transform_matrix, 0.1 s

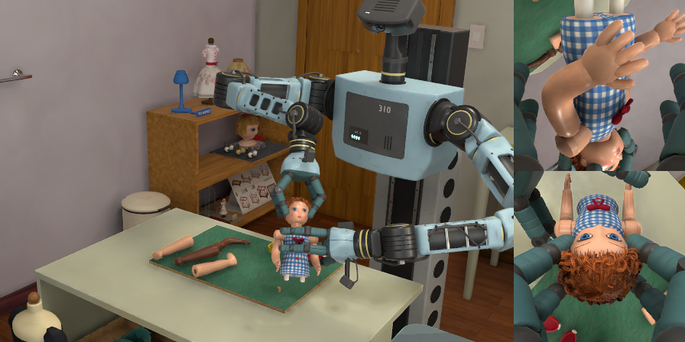R 474 73 184, 44 35 -82, 79 -59 18, 38, tips 19 -26 129, 19 28 130, -19 30 131, -19 -28 130. L 512 116 127, 40 -88 -26, 78 18 60, 112, tips 19 66 131, 19 -66 131, -19 -66 131, -19 66 131. Base. Camera 1448 972 733, -65 -69 -32, -73 68 2
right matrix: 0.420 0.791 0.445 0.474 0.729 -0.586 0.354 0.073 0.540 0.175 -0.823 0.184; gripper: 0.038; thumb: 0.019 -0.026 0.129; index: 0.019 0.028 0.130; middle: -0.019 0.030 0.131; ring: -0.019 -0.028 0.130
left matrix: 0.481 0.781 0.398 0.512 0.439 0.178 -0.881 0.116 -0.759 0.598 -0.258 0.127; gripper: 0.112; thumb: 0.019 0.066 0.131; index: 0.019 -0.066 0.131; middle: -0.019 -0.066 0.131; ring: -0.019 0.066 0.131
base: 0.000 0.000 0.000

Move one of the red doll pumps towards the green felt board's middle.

right matrix: 0.327 0.828 0.455 0.475 0.788 -0.505 0.353 0.073 0.523 0.243 -0.817 0.184; gripper: 0.024; thumb: 0.018 -0.001 0.120; index: 0.020 -0.014 0.110; middle: -0.019 -0.014 0.110; ring: -0.019 0.014 0.109
left matrix: 0.480 0.808 0.342 0.511 0.427 0.125 -0.895 0.115 -0.766 0.576 -0.285 0.128; thumb: 0.019 0.066 0.130; ring: -0.019 0.067 0.131
